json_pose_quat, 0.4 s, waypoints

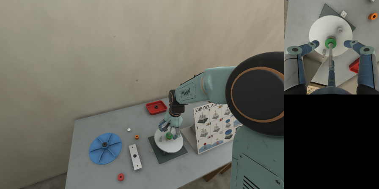R 420 -7 161, 1 0 -100, 97 26 1, 74, tips 0 -45 146, 39 23 146, -39 23 146. Base. Camera 58 200 721, 79 -9 -61, -12 -99 0
{"arm": {"position": [0.420, -0.007, 0.161], "rotation": [0.005, 0.610, 0.793, 0.003], "gripper": 0.074, "thumb": [0.000, -0.045, 0.146], "index": [0.039, 0.023, 0.146], "middle": [-0.039, 0.023, 0.146]}, "base": [0.000, 0.000, 0.000]}

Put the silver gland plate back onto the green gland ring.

{"arm": {"position": [0.404, 0.056, 0.161], "rotation": [0.007, 0.431, 0.902, 0.000], "gripper": 0.075, "thumb": [0.000, -0.046, 0.146]}}
